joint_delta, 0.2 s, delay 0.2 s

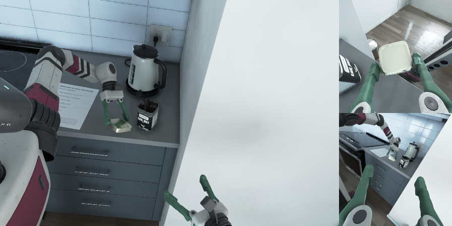R joints 71 1 28 -90 105 -88, 474 97 1174, -50 84 -21, 86 51 0, 100. L joints -53 89 74 -12 78 -111, 226 476 1012, 34 -74 -58, -72 -60 35, 80. Torso joints 805. Camera 357 -281 1807, 7 72 -69, 99 3 13

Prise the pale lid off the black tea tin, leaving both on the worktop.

R500500499500500499500 L452478391572454409491
